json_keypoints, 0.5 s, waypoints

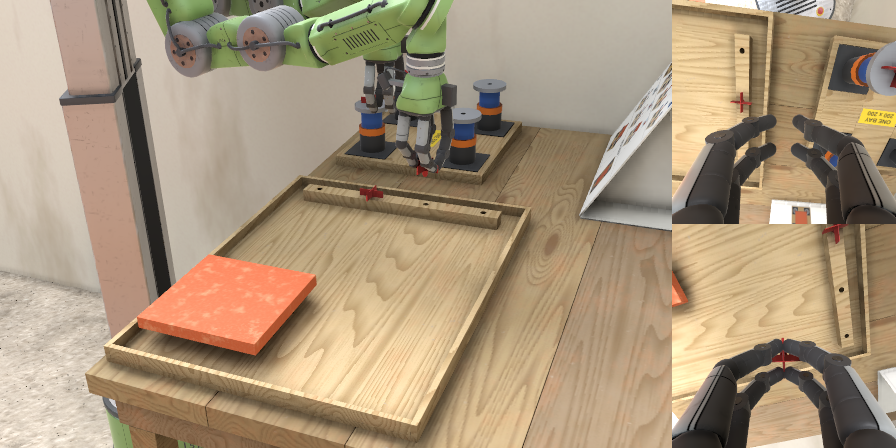R 525 -505 986, 0 0 -100, 64 77 0, 0, tips 19 -7 145, 18 6 145, -18 6 146, -18 -7 146. L 479 -213 986, 0 -1 -100, 34 94 -1, 17, tips 19 17 147, 18 -16 146, -18 -17 146, -18 16 147. Base. Camera 390 -1742 1515, -1 89 -46, 100 -1 -5
{"right": {"points": [525.4, -505.1, 1106.5, 519.0, -512.3, 986.5, 531.7, -496.9, 986.5], "thumb": [18.7, -7.4, 145.5], "index": [18.4, 6.0, 145.5], "middle": [-18.4, 6.5, 146.4], "ring": [-18.4, -6.8, 146.3]}, "left": {"points": [479.2, -212.2, 1106.1, 485.8, -195.7, 986.0, 473.2, -230.4, 986.3], "thumb": [18.9, 16.6, 146.7], "index": [18.4, -16.4, 146.4], "middle": [-18.4, -16.5, 146.3], "ring": [-18.4, 16.5, 146.5]}, "base": [0.0, 0.0, 0.000]}

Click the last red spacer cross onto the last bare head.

{"right": {"points": [525.6, -504.1, 1107.4, 519.3, -511.4, 987.3, 532.1, -496.0, 987.4], "thumb": [18.7, -0.5, 142.3], "index": [18.4, -3.9, 140.4], "middle": [-18.4, -6.1, 140.3], "ring": [-18.4, 6.0, 140.1]}, "left": {"points": [479.2, -210.7, 1106.2, 485.7, -194.3, 986.1, 473.1, -229.0, 986.4], "thumb": [19.0, 16.3, 145.9], "index": [18.4, -16.3, 146.4], "middle": [-18.4, -16.8, 146.1], "ring": [-18.4, 17.0, 146.2]}, "base": [-9.2, -32.8, -0.053]}
